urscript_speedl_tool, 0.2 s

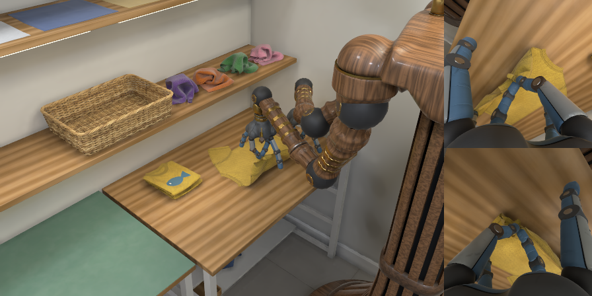R 340 1120 1740, 0 100 0, -74 0 -67, 0, tips 0 -9 179, 123 0 175, 0 10 179, -126 0 173. L 137 1060 1542, 0 100 0, -74 0 -67, 0, tips 0 7 179, 115 0 177, -1 -10 178, -116 0 177. Base. Camera 1196, -2 55 83, 100 3 0

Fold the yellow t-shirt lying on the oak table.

speedl(in_tool([-0.017, -0.001, 0.011, 0.00, 0.00, 0.00]), a=5) # right
rq_move(255) # right
set_thumb([0.000, 0.000, 0.000]) # right
set_index([0.000, 0.000, 0.000]) # right
set_middle([0.000, 0.000, 0.000]) # right
set_ring([0.000, 0.000, 0.000]) # right
speedl(in_tool([-0.037, 0.000, 0.018, 0.00, -0.03, 0.00]), a=5) # left
rq_move(255) # left
set_thumb([0.000, 0.000, 0.000]) # left
set_index([0.000, 0.000, 0.000]) # left
set_middle([0.000, 0.000, 0.000]) # left
set_ring([0.000, 0.000, 0.000]) # left
set_base([0.000, 0.000, 0.00])
